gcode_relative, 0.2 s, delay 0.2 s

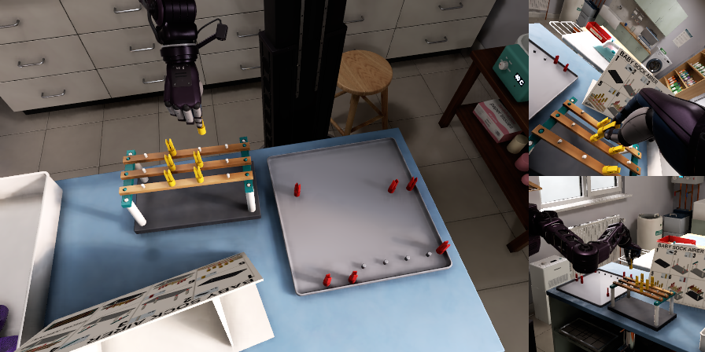R 278 -452 264, 5 -1 -100, 94 -35 5, 0, tips 13 28 105, 14 43 105, 6 38 54, -8 35 49, -18 34 44. Base. Camera 768 -520 809, -50 20 -84, 42 91 -3

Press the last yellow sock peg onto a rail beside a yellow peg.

G91 G1 X-3.1 Y-0.5 Z-21.3
